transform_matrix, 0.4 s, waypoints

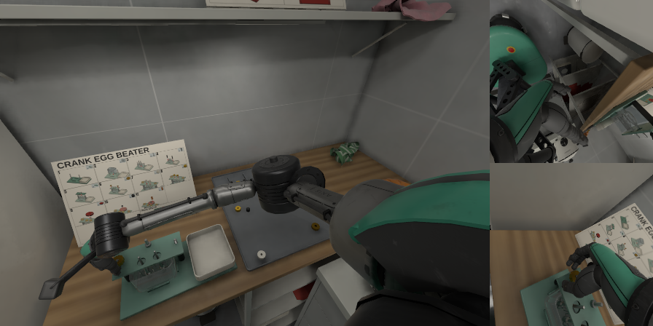R 475 101 983, 0 -1 -100, 86 51 0, 31, tips 15 24 125, 23 69 125, 6 69 125, -10 41 66, -21 39 60. L 275 231 834, 37 -91 18, -12 15 98, 96, tips 15 12 123, 21 -106 124, 4 -106 125, -13 -107 122, -28 -104 102. Base. Head -34 36. Camera 75 -48 1501, 67 -45 -59, -56 -83 0
right matrix: -0.505 0.863 0.000 0.475 0.863 0.505 -0.005 0.101 -0.004 -0.003 -1.000 0.983; gripper: 0.031; thumb: 0.015 0.024 0.125; index: 0.023 0.069 0.125; middle: 0.006 0.069 0.125; ring: -0.010 0.041 0.066; little: -0.021 0.039 0.060
left matrix: 0.922 -0.117 0.370 0.275 0.385 0.151 -0.911 0.231 0.051 0.982 0.184 0.834; gripper: 0.096; thumb: 0.015 0.012 0.123; index: 0.021 -0.106 0.124; middle: 0.004 -0.106 0.125; ring: -0.013 -0.107 0.122; little: -0.028 -0.104 0.102
base: 0.000 0.000 0.000
head: -0.592 0.630

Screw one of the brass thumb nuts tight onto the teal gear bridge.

right matrix: -0.503 0.864 -0.001 0.487 0.864 0.503 -0.006 0.079 -0.005 -0.004 -1.000 0.982; gripper: 0.030; thumb: 0.015 0.024 0.124; index: 0.024 0.069 0.125; middle: 0.007 0.068 0.125; ring: -0.010 0.041 0.065
left matrix: 0.922 -0.118 0.370 0.275 0.385 0.150 -0.911 0.231 0.052 0.982 0.184 0.834
base: 0.000 0.001 0.000
